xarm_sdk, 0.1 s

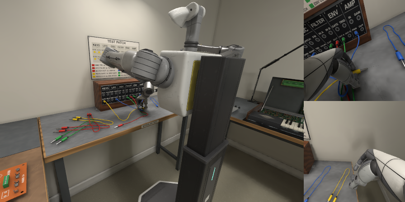R 502 -481 334, 12 23 -97, 88 -47 0, 5, tips 17 35 122, 18 67 124, 7 46 80, -11 43 71. L 506 -90 23, 1 -17 -98, -100 -7 0, 5, tips 17 -35 122, 19 -66 123, 7 -47 80, -11 -43 71. Base. Camera -348 585 451, 71 -63 -32, -65 -76 6
right.set_servo_cartesian([502.5, -480.9, 334.2, -179.9, -15.1, 61.6])
right.set_gripper_position(45)
right.move_thumb(17.1, 34.9, 122.0)
right.move_index(18.4, 66.7, 124.1)
right.move_middle(6.8, 46.5, 79.7)
right.move_ring(-10.8, 43.3, 71.2)
left.set_servo_cartesian([506.2, -90.4, 23.1, 179.8, -10.1, -86.2])
left.set_gripper_position(42)
left.move_thumb(17.2, -35.5, 122.3)
left.move_index(18.8, -66.2, 123.4)
left.move_middle(6.7, -47.3, 79.9)
left.move_ring(-10.7, -43.1, 70.9)
base.move(0.0, 0.0, 0.0)

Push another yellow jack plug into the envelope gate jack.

right.set_servo_cartesian([502.4, -481.0, 334.2, -179.9, -15.0, 61.6])
right.move_thumb(17.3, 35.1, 122.0)
right.move_index(18.3, 66.3, 124.0)
right.move_middle(7.1, 47.1, 79.6)
right.move_ring(-10.4, 44.1, 70.4)
left.set_servo_cartesian([507.2, -90.3, 18.2, 179.9, -10.1, -86.2])
left.set_gripper_position(40)
left.move_thumb(17.6, -36.0, 122.2)
left.move_index(18.8, -65.3, 123.3)
left.move_middle(6.8, -47.3, 80.1)
left.move_ring(-10.7, -43.1, 70.5)
base.move(0.0, -0.1, 0.0)
